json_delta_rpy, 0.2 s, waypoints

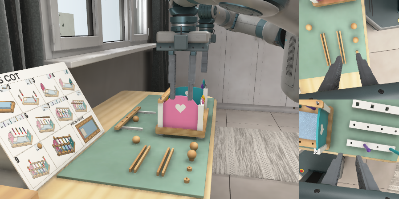R 417 -294 201, 0 1 -100, 1 -100 -1, 33. L 441 275 207, 0 0 -100, -100 0 0, 35. Base. Camera 343 985 374, 25 -94 -24, -97 -25 0

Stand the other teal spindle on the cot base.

{"right": {"position": {"x": 4.5, "y": -89.2, "z": -7.9}, "rotation": {"roll": -0.7, "pitch": 0.0, "yaw": -0.1}}, "left": {"position": {"x": 0.0, "y": 0.1, "z": -0.1}, "rotation": {"roll": 0.1, "pitch": 0.0, "yaw": 0.0}}}
